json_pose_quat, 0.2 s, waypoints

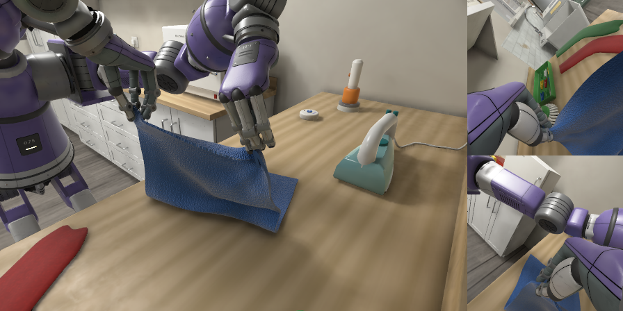R 468 108 209, -1 2 -100, -22 98 2, 0, tips 15 37 125, 22 53 126, 3 51 127, -12 47 122. L 702 158 201, 25 6 -97, -31 95 -3, 0, tips 13 -37 125, 18 -53 126, 3 -48 124, -13 -47 121. Camera 907 -120 371, -57 66 -49, 76 65 -1
{"right": {"position": [0.468, 0.108, 0.209], "rotation": [0.002, 0.109, -0.994, -0.012], "gripper": 0.000, "thumb": [0.015, 0.037, 0.125], "index": [0.022, 0.053, 0.126], "middle": [0.003, 0.051, 0.127], "ring": [-0.012, 0.047, 0.122]}, "left": {"position": [0.702, 0.158, 0.201], "rotation": [0.128, -0.159, 0.979, 0.007], "gripper": 0.000, "thumb": [0.013, -0.037, 0.125], "index": [0.018, -0.053, 0.126], "middle": [0.003, -0.048, 0.124], "ring": [-0.013, -0.047, 0.121]}}

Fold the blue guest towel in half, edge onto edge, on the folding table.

{"right": {"position": [0.468, 0.103, 0.213], "rotation": [0.003, 0.110, -0.994, -0.011], "thumb": [0.017, 0.062, 0.116], "index": [0.020, 0.037, 0.120], "middle": [0.005, 0.042, 0.122], "ring": [-0.013, 0.047, 0.121]}, "left": {"position": [0.703, 0.152, 0.203], "rotation": [0.129, -0.159, 0.979, 0.006], "thumb": [0.018, -0.062, 0.115], "index": [0.020, -0.038, 0.121], "middle": [0.005, -0.044, 0.122]}}
